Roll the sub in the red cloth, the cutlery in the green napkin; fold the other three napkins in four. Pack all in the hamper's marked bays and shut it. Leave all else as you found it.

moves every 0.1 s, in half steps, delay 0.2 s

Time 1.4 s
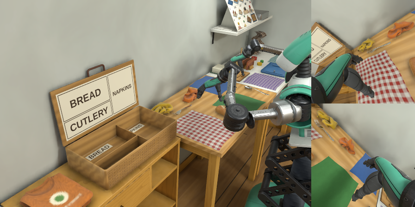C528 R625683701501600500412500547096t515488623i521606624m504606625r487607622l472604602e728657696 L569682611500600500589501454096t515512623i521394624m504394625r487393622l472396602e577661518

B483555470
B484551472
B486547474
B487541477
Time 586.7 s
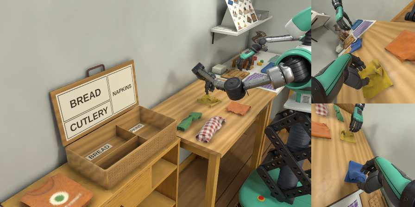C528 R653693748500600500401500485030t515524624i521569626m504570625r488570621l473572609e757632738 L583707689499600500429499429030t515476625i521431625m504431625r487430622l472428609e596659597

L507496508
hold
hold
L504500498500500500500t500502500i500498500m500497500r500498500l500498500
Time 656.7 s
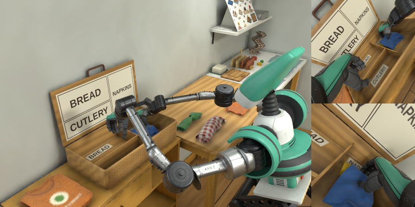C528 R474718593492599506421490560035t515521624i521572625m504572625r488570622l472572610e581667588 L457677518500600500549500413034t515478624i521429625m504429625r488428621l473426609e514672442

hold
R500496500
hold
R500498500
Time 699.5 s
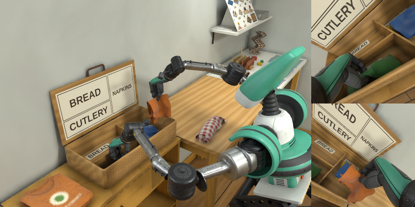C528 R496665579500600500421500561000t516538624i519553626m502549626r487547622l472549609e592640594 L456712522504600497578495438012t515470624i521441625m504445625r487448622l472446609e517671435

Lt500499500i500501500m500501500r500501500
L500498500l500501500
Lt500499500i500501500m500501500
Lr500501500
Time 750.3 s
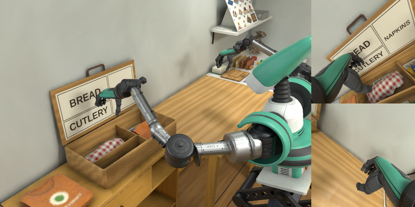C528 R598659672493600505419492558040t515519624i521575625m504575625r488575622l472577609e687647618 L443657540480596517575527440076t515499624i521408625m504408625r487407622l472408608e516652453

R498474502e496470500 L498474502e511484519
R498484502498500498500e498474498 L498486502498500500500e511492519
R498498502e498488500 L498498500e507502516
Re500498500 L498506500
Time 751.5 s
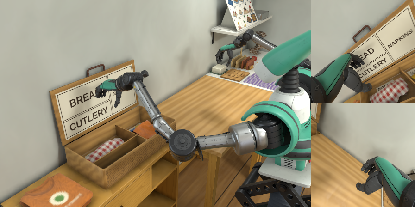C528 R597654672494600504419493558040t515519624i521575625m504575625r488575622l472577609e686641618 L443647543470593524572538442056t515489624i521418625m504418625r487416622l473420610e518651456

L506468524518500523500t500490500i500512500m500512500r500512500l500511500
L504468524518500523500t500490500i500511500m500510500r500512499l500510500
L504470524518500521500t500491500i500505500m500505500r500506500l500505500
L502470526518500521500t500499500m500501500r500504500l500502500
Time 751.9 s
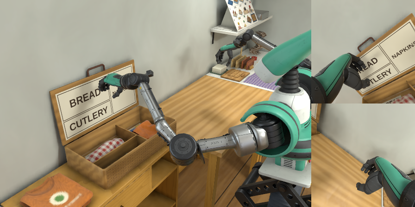C528 R597654672494600504419493558040t515519624i521575625m504575625r488575622l472577609e686641618 L444639549454581536564558449026t515475625i521434625m504434625r487433622l473432609e519654454

L500472526518500523500t500495498i500504499m500503499
L500474526518500523500t500499500i500501500m500501500
L500474526518500523500t500495500i500502500m500501500
L498474526518500521500t500495499i500502500m500501500
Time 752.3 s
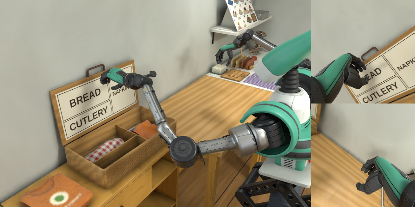C528 R597654672494600504419493558040t515519624i521575625m504575625r488575622l472577609e686641618 L443634554444570544555571456020t515471624i521437625m504436625r487435622l473433609e520658456

L494476527517500519500t499500500i499500500m500501500
L492478529515500519500i500498500m500499500
L490476529515500519500t500503501m500499500
L490478531516500521500
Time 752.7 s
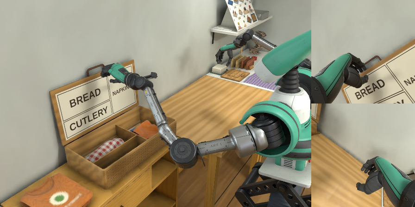C528 R597654672494600504419493558040t515519624i521575625m504575625r488575622l472577609e686641618 L442628560435556552544583466018t515470624i521437625m504436625r487435622l473433609e521662461

L490480531516500521500
L488480531515500519500
L484478531515500519500
L482480533515498519500
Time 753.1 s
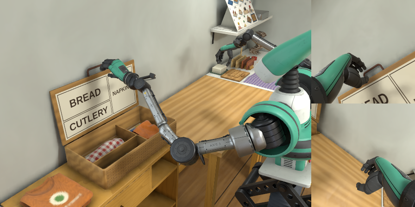C528 R597654672494600504419493558040t515519624i521575625m504575625r488575622l472577609e686641618 L439623568428538558530592476020t515471624i521435625m504436625r487435622l473433609e523666470

L484484531515498519500
L491492521
L498496506504500506500
L500496498
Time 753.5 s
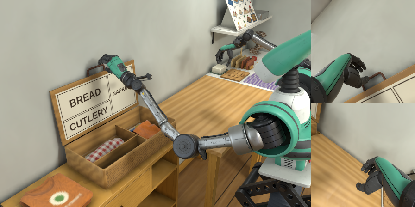C528 R597654672494600504419493558040t515519624i521575625m504575625r488575622l472577609e686641618 L436620574425527560521596484020t515471624i521435625m504436625r487435622l473433609e527669482

hold
hold
L494508502
L486518507
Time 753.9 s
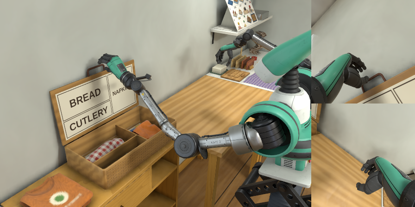C528 R597654672494600504419493558040t515519624i521575625m504575625r488575622l472577609e686641618 L436620573424525560520597484020t515471624i521435625m504436625r487435622l473433609e527669483

L482520507
L484514507
L486510507
L487506509
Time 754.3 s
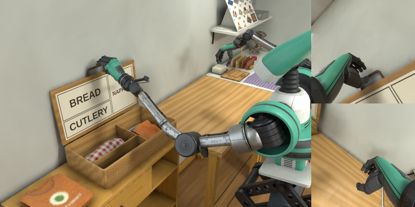C528 R597654672494600504419493558040t515519624i521575625m504575625r488575622l472577609e686641618 L433624575425526560520597484020t515471624i521435625m504436625r487435622l473433609e528669486

L487504509
L488502507
L494502504
hold
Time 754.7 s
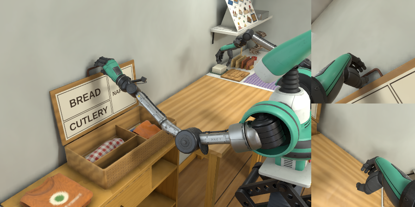C528 R597654672494600504419493558040t515519624i521575625m504575625r488575622l472577609e686641618 L431625577425526560520597484020t515471624i521435625m504436625r487435622l473433609e529667490

hold
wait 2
L494498502
L490498507
L489498509
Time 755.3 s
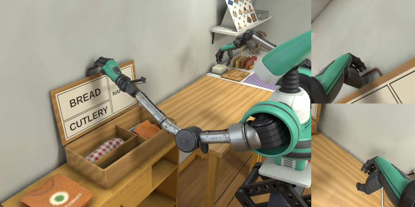C528 R597654672494600504419493558040t515519624i521575625m504575625r488575622l472577609e686641618 L430625577424526560520597484020t515471624i521435625m504436625r487435622l473433609e529666491

L491500509
L490498507
L488500507
L488498507
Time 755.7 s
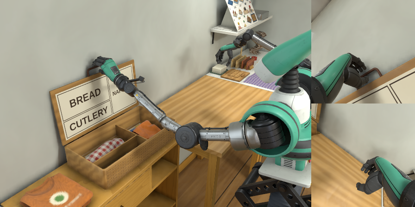C528 R597654672494600504419493558040t515519624i521575625m504575625r488575622l472577609e686641618 L428625579425526560520597484020t515471624i521435625m504436625r487435622l473433609e529663494

L489498509
L488500507
L490500507
L494500504
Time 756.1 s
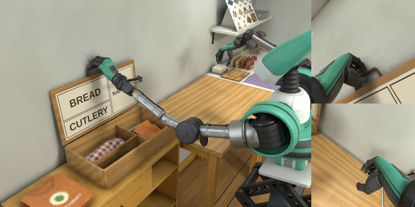C528 R597654672494600504419493558040t515519624i521575625m504575625r488575622l472577609e686641618 L426625581425526561520597484020t515471624i521435625m504436625r487435622l473433609e530659498

hold
Li500498501m500499501
Li500497501
Lt500497500i500499501m500501501r500503500l500503500
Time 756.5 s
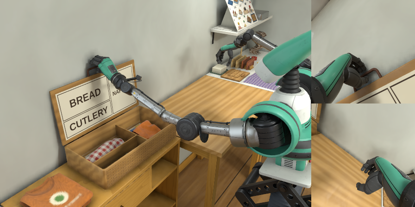C528 R597654672494600504419493558040t515519624i521575625m504575625r488575622l472577609e686641618 L425625581425525561520597484018t515471624i521438624m504437624r487435622l473433609e530657499

L496504500t500495500i500502501m500503501r500506500l500505500
L498504500t500495500i500502501m500504501l500505500
Lt500500499i500504500m500505500r500506500l500505500
Lt500501500i500505500m500506500r500506500l500505500
Lt500501500i500505500m500506500r500506500l500505500
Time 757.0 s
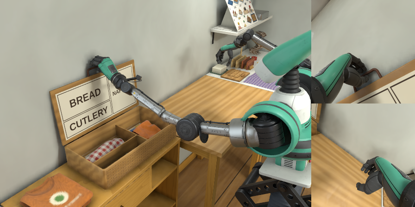C528 R597654672494600504419493558040t515519624i521575625m504575625r488575622l472577609e686641618 L425625581425525561520597484012t515468625i521441625m504442626r487442622l473439609e530658498

Li500504500m500505500r500505500l500505500
Li500505500m500502500r500501500l500505500
L500502500t500495499i500501499m500501499r501502499l500505500
Lt501489497i500503498m500502498r501503499
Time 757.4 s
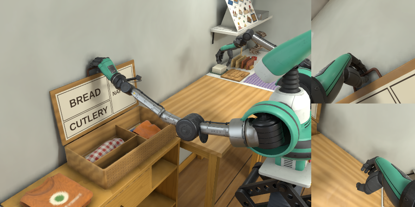C528 R597654672494600504419493558040t515519624i521575625m504575625r488575622l472577609e686641618 L425625581425526561520597484008t515469625i521446625m504447626r487447622l472445609e530658498

Lt501485496i500506497m500504498
Lm501505498r500504498
Lt501487496i499507497m501506497l500501500
hold
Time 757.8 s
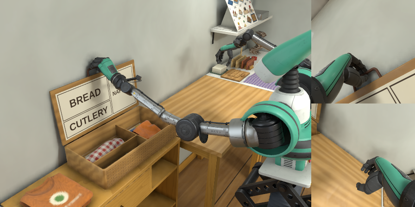C528 R597654672494600504419493558040t515519624i521575625m504575625r488575622l472577609e686641618 L425625581425526560520597484004t515466624i521447625m504447626r487447622l472450609e530658498

hold
Lm500506498
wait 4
L506500494
L513498489
L519500485
L525500482500500498500
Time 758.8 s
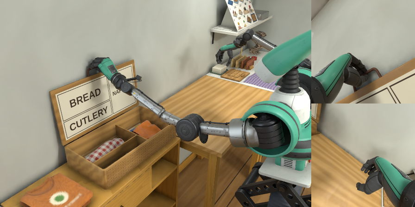C528 R597654672494600504419493558040t515519624i521575625m504575625r488575622l472577609e686641618 L426625581424526560520597484004t515466624i521447625m504447626r487447622l472450609e529660496

L529502480
L530502478
L530504476e494530450
L532506476e494528448
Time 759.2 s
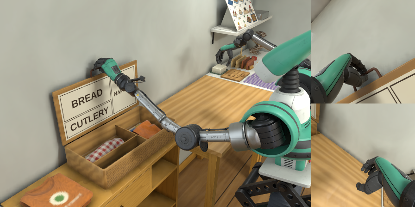C528 R597654672494600504419493558040t515519624i521575625m504575625r488575622l472577609e686641618 L432624576424526560520597484004t515466624i521447625m504447626r487447622l472450609e528668488

L534508475500500498500e498528452
L534510475e501528456
L536514475498502498500e503528456
L536516475
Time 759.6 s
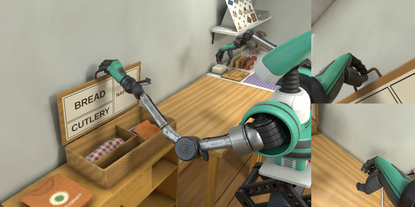C528 R597654672494600504419493558040t515519624i521575625m504575625r488575622l472577609e686641618 L438625571424526559521597484004t515466624i521447624m504447626r487447622l472450609e528673478

L538518475500502496500
L536520475
L534522477
L531522480i500506499m501506497r501503499
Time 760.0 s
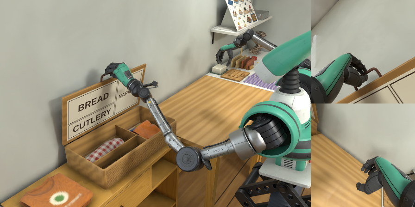C528 R597654672494600504419493558040t515519624i521575625m504575625r488575622l472577609e686641618 L446626564424527560521596483004t514466624i521447624m504447626r487447622l472450609e529679469

L527522484498500498500
L521516486
L513506491t502489497i500505498m500504499r501504498l501502499
L506502498502502498500
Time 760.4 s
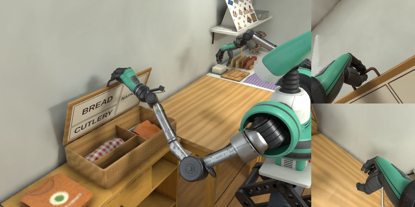C528 R597654672494600504419493558040t515519624i521575625m504575625r488575622l472577609e686641618 L452630560424528559522596482000t514463623i521449625m505450624r487448622l472449610e532684463

Lt503488497
Li499503499m500502499r500502499
L500500500m500501499
L508504495t502488496
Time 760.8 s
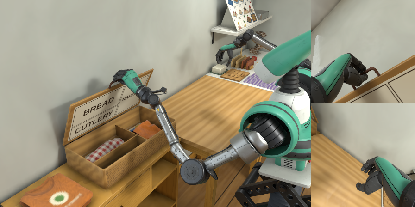C528 R597654672494600504419493558040t515519624i521575625m504575625r488575622l472577609e686641618 L454631559425528560522596482000t515463624i521450624m504452625r488448621l472450609e532684462

L517510487
L527516482i500504498r501503499
L530520478500500498500l502502499
L532522478e517516465
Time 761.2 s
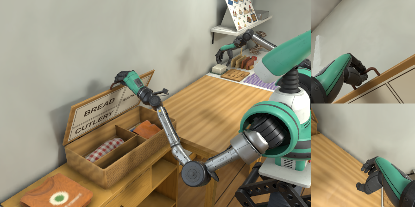C528 R597654672494600504419493558040t515519624i521575625m504575625r488575622l472577609e686641618 L457633555425528559522596482000t515463624i521450624m504451624r488448621l472450609e534686459

L532524476i500503499e521518464
L534528475l501501500
L536532475500502498500t503488496
L534534475
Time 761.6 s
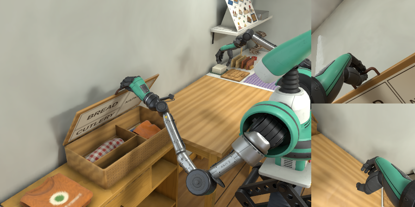C528 R597654672494600504419493558040t515519624i521575625m504575625r488575622l472577609e686641618 L463638551425529559522596482000t515463624i521450624m504451624r488449621l473450609e539691452

L534536475
L532536478l501502499
L532538478
L531540480502500496500
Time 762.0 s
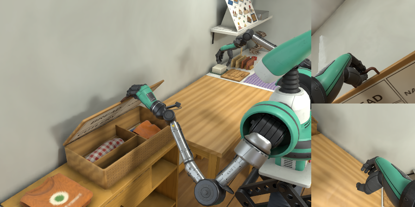C528 R597654672494600504419493558040t515519624i521575625m504575625r488575622l472577609e686641618 L470646545425530559523595481000t515463624i521450624m504452624r488449621l473450609e546696446

L531542480m499500500
L529542482500502498500m500501499
L527542482r500501500
L525544484
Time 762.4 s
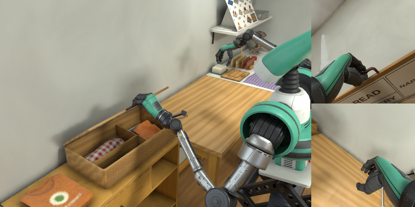C528 R597654672494600504419493558040t515519624i521575625m504575625r488575622l472577609e686641618 L476654540425531559524595481000t515463624i521451624m504452624r488449621l473450609e556701441

L525544484502500498500i500502499
L523544486
L521542486
L519542489500502498500i500501500
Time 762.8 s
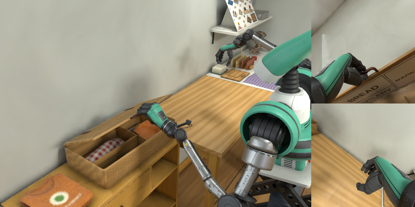C528 R597654672494600504419493558040t515519624i521575625m504575625r488575622l472577609e686641618 L481664536425532558525595480000t515463624i521451624m504452623r488450621l473450609e568706440

L517542489
L515538491t502488495i499504498l500500501
L514534493
L512526495t502488496l500502499
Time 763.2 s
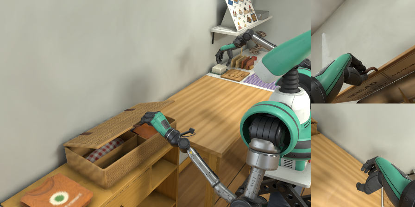C528 R597654672494600504419493558040t515519624i521575625m504575625r488575622l472577609e686641618 L485674534426533559525595479000t515463623i521451624m504452623r488450621l472448610e579709441

L510520495t502489497l501504498
L506510496
Lm500501500l502502499
hold
